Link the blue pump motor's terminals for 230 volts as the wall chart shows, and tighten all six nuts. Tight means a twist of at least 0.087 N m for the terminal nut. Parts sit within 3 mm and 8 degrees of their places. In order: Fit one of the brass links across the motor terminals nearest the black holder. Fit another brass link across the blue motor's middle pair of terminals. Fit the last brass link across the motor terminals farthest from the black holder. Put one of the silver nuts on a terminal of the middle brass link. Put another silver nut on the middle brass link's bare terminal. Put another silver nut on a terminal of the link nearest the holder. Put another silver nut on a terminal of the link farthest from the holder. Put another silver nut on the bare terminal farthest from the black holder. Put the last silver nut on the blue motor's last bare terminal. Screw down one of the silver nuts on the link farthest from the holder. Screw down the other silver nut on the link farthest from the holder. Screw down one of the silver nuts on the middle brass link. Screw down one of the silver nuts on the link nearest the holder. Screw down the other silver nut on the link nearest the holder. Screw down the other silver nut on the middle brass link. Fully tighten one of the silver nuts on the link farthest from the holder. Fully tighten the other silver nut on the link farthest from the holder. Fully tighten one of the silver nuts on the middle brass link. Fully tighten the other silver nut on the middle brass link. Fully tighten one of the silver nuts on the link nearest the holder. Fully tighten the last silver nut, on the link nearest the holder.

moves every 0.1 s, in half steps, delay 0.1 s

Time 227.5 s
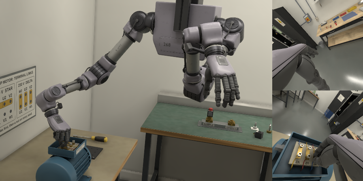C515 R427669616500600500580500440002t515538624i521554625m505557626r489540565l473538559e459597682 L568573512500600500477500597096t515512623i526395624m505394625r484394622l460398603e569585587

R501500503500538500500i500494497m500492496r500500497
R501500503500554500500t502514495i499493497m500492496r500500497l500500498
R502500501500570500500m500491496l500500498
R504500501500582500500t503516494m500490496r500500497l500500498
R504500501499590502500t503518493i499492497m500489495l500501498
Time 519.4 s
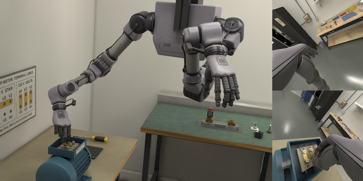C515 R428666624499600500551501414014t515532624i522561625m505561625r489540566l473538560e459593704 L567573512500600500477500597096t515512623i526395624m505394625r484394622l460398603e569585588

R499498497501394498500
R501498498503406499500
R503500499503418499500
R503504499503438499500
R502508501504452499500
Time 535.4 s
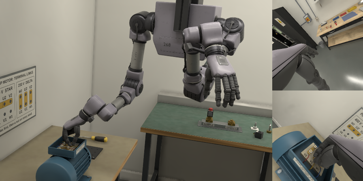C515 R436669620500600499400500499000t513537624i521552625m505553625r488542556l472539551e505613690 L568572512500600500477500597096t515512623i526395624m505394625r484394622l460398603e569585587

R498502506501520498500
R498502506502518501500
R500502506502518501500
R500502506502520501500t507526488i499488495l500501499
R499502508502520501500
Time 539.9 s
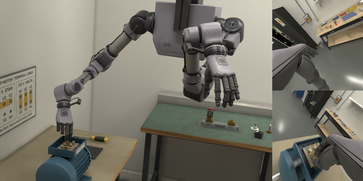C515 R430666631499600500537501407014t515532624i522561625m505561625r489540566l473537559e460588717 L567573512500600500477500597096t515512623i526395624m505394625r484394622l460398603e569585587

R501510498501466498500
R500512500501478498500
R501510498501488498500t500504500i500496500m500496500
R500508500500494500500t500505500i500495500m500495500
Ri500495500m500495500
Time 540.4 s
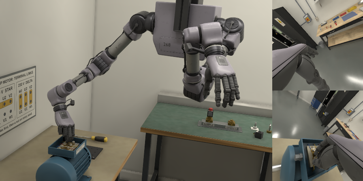C515 R430669630500600500558500419010t515534624i522559625m505559625r489540566l473537559e458591709 L567573512500600500477500597096t515512623i526395624m505394625r484394622l460398603e569585587

Rt500505500i499495500m500495500
Rt500499500i500500499m500495500
R499500502502502501500t500501499i500498499m500499499
R499500502502506501500t501509497i500494498m500497498r500501498l500501499
R500500500500510500500t502515495i499491497m500494496r500500497l500500497
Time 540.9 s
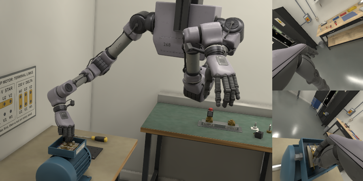C515 R431669630500600500558500418005t515536624i521557625m505555626r489540566l473537559e459591708 L568573512500600500477500597096t515512623i526395624m505394625r484394622l460398603e569585587

R500500500500518500500
R500500500500526500500r500500497l500500497
R500500500500532500500r500500497l500500498
R500500500500538500500i499492497r500500497l500500498
R500500500500542500500r500500497l500500498
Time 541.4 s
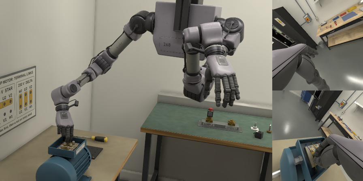C515 R431669630500600501538500407001t515539624i521556625m505554625r489540561l473537555e460590713 L568573512500600500477500597096t515512623i526395624m505394625r484394622l460398603e569585587

R500500500497542501500r500501497l500501498
R500500500497542501500l500501498
R500500500500542500500r500501498l500501498
R500500500500542500500r500501498
R500500500500540500500l500501499
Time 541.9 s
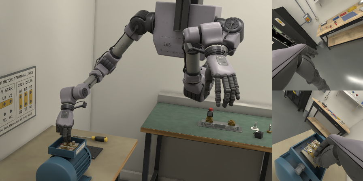C515 R431669630500600500500500400001t515539624i521556625m505554625r488541558l473538552e467591719 L568573512500600500477500597096t515512623i526395624m505394625r484394622l460398603e569585587

R500500500500542500500
R500500500500542500500t502512496r500501499l500501499
R500502500499542502500
R498502499501542503500l500501499
R498502499502544501500t504514495m500493497
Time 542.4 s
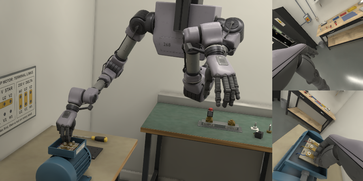C515 R431669630500600499462500408002t513538624i521555625m505554625r488543556l472540551e477597721 L568573512500600500477500597096t515512623i526395624m505394625r484394622l460398603e569585587

R498502499500542500500t504516494i499491497m500492496
R500502500500542500500t505519493i499490497m500491496
R500502500500544500500i499490496
R500504500502544501500
R500504500502542501500t505517493m500493496
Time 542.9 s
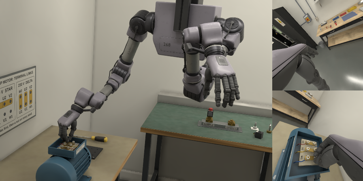C515 R431669630500600499429500430000t514539624i521554625m505551624r488543556l472540550e487602717 L567573512500600500477500597096t515512623i526395624m505394625r484394622l460398603e569585588

R502508501500542500500t502509497i500495499m500498499l500500501
R502508501500542500500t502510496i500494498r500500501
R503508499501542498500t502511496m500497499
R501508498501542498500t503512495i499493497m500496498
R503508499501542498500t503513495i499493497
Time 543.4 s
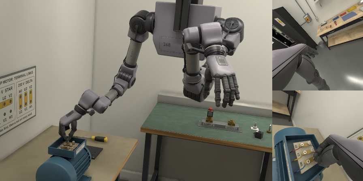C515 R430668630500600499407499463000t514544622i521552624m505550623r488543557l472540551e495607710 L567573512500600500477500597096t515512623i526395624m505394625r484394622l460398603e569585588

R503508499501542498500t503514494r500500499
R503508499501542498500m500495497
R503508499503542499500l500500499
R501508498502542501500
R501508498500542500500
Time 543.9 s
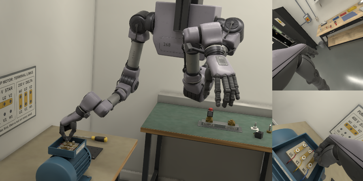C515 R431668630500600500400500501000t514544622i521551624m505550623r488543556l472540551e500611699 L567573512500600500477500597096t515512623i526395624m505394625r484394622l460398603e569585588

R500508500501542498500
R500508500501542498500
R500508500501538498500
R500508500501532498500
R500508500501524498500
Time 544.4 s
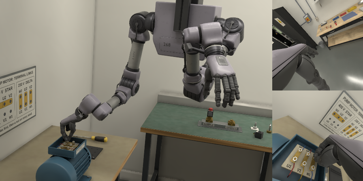C515 R430668630499600500407500537000t514544622i521551624m505550623r488543556l472540550e500613689 L567573512500600500477500597096t515512623i526395624m505394625r484394622l460398603e569585588

R500508500501516498500
hold
R500508500501504498500
Rt503510496i500495498m500497498r500500501l500500501
R501508498t502501499i500502499m500504500r500499505l500499504
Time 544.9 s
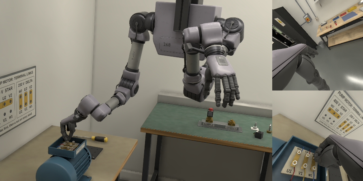C515 R430668630500600500412500547000t514544622i521552624m505550623r488543556l472540550e499613685 L567573512500600500477500597096t515512623i526395624m505394625r484394622l460398603e569585587

Rt502492502i501508501m500509502l501497508
Rt501489502i501509501m500510502r500497507l501498507
Rt502487503r500498507l500499505
Rt502486503r500499505
Rt501489502
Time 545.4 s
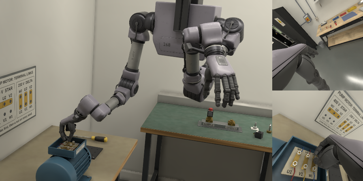C515 R430669630500600500412500548011t515535624i522561625m505560625r489540565l473538559e499613685 L567573512500600500477500597096t515512623i526395624m505394625r484394622l460398603e569585587

Rt500498500
Rt499502500
Rt499503500
R500498500
R498496499
R500492500
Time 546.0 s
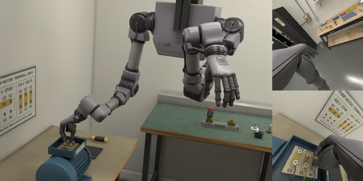C515 R431669629500600500412500547014t515532625i522561625m505561625r489540566l473538559e499613685 L568573512500600500477500597096t515512623i526395624m505394625r484394622l460398603e569585587

R500486500
R497486509
R491488524
R490494534
R490496534
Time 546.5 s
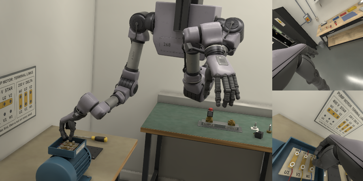C515 R430666632500600500412500547014t515532625i522561625m505561625r489540566l473538559e498612688 L567573512500600500477500597096t515512623i526395624m505394625r484394622l460398603e569585587

R492500523
R497500509
hold
hold
R503500492500494500500
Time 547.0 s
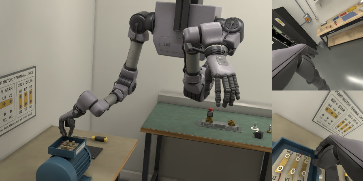C515 R428665637500600500412500547014t515532625i522561625m505561625r489540566l473538559e496612693 L568573512500600500477500597096t515512623i526395624m505394625r484394622l460398603e569585587

R505502485500486500500
R509502476500476500500
R510500474500468500500
R511500476500464500500
R509502482500458500500
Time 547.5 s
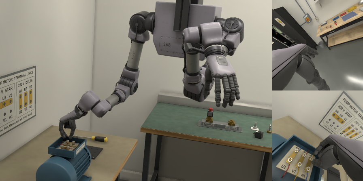C515 R430666631500600500404500528014t515532625i522561625m505561625r489540566l473538559e498612693 L567573512500600500477500597096t515512623i526395624m505394625r484394622l460398603e569585587

R503502491500446500500
R502500501500432500500
R501498504498414499500
R501500504498402499500
R499500504498398499500
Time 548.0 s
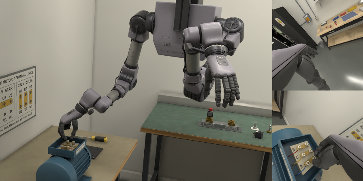C515 R431666630500600501406501466014t515532625i522561625m505561625r489540566l473538559e497609706 L568573512500600500477500597096t515512623i526395624m505394625r484394622l460398603e569585587

R497498501498396499500
R497498501498396499500
R497498503498398499500
R497498501499402497500
R496498501499404497500
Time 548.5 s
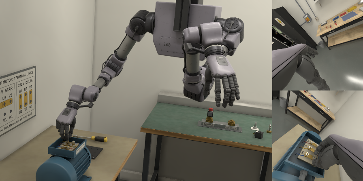C515 R431666631499600501473500404014t515532625i522561625m505561625r489540566l473538559e476595722 L568573512500600500477500597096t515512623i526395624m505394625r484394622l460398603e569585587

R496498499499402497500
R498498499501402498500
R499496497499406497500
R499498496499416496500
R501502496501432496500
